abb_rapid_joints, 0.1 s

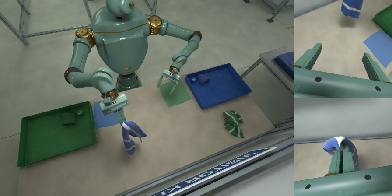R joints 93 22 -53 74 79 -99 60, 687 -150 517, 75 13 -64, 17 -98 0, 5. L joints 76 64 -72 122 91 -53 24, 489 164 331, 50 -59 -64, -77 -64 -1, 90. Torso joints 402. Base. Camera 875 -130 1094, -42 18 -89, 33 94 4
T_ROB_R: MoveAbsJ [93.2,21.9,-52.9,73.6,79.3,-98.5,60.4], vmax, fine, tool0;
T_ROB_R: g_MoveTo 4.5;
T_ROB_L: MoveAbsJ [76.4,64.0,-72.3,122.3,90.6,-53.4,23.8], vmax, fine, tool0;
T_ROB_L: g_MoveTo 90.0;
Set_torso [401.6];
Set_base [0.0,0.0,0.0];

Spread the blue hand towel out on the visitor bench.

T_ROB_R: MoveAbsJ [93.1,22.1,-52.9,73.7,79.2,-98.5,60.5], vmax, fine, tool0;
T_ROB_R: g_MoveTo 4.1;
T_ROB_L: MoveAbsJ [76.5,63.8,-72.4,122.4,90.4,-53.6,24.1], vmax, fine, tool0;
Set_base [-1.7,27.3,0.0];
